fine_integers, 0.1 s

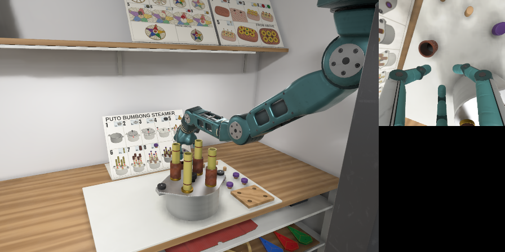R 612 325 109, 7 4 -100, -92 -38 -8, 52, tips 0 -34 152, 30 17 153, -30 17 153. Base. Camera -419 351 573, 96 -4 -28, -4 -100 2
61197,32545,10900,-25503,17021,-589,5218,0,-3437,15217,3001,1732,15259,-2959,1708,15274,0,0,0

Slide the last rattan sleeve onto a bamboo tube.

61191,32553,10892,-25497,17022,-590,5249,0,-3459,15223,3035,1737,15267,-2996,1714,15282,613,0,0
